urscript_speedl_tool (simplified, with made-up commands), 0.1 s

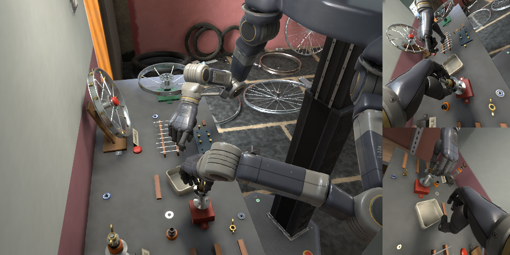R -17 661 692, -6 98 -17, -33 -18 -93, 21, tips 16 22 106, 17 72 108, 6 44 74, -10 40 66, -22 39 60. L 31 655 533, 0 100 0, 43 0 -90, 20, tips 15 -29 124, 21 -65 125, 4 -63 125, -13 -64 122, -28 -65 109. Base. Camera 1617, 0 64 77, 100 0 0

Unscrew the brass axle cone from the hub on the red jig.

right: speedl(in_tool([0.000, 0.000, 0.000, 0.00, 0.00, 0.00]), a=5)
right: rq_move(200)
right: set_thumb([0.000, 0.000, 0.000])
right: set_index([0.000, 0.000, 0.000])
right: set_middle([0.000, 0.000, 0.000])
right: set_ring([0.000, 0.000, 0.000])
right: set_little([0.000, 0.000, 0.000])
left: speedl(in_tool([0.000, 0.000, 0.000, -0.02, 0.00, 0.02]), a=5)
left: rq_move(213)
left: set_thumb([0.003, 0.013, 0.001])
left: set_index([0.000, 0.013, 0.000])
left: set_middle([0.000, 0.019, 0.000])
left: set_ring([0.000, 0.019, 0.000])
left: set_little([0.000, 0.024, 0.000])
set_base([0.000, 0.000, 0.00])
